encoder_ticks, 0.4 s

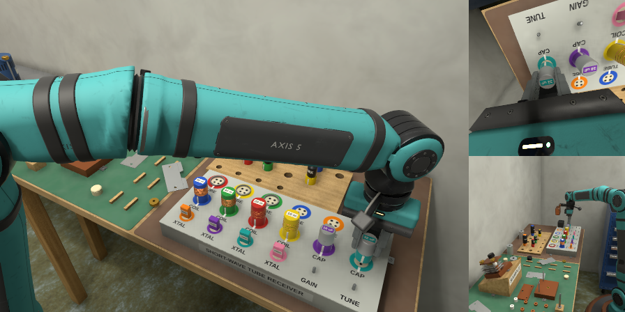R joints 33 9 95 0 75 -51, 637 -377 96, 1 0 -100, -30 96 0, 29. Camera 187 -498 598, 55 58 -59, 72 -69 -1
2426,2156,3132,2051,2899,1473,29

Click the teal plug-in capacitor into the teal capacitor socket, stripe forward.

2426,2164,3159,2049,2866,1474,0
